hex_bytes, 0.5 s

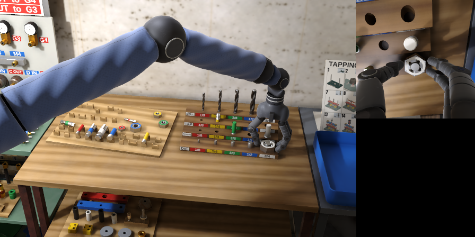R 340 921 1316, 0 100 0, 95 0 -31, 57, tips 0 -41 176, 15 39 178, -15 39 178. Base. Camera 967, 0 53 85, 100 -1 0

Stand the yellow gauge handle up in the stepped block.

8007F96728008008009EA800800800800800800800800800800800800
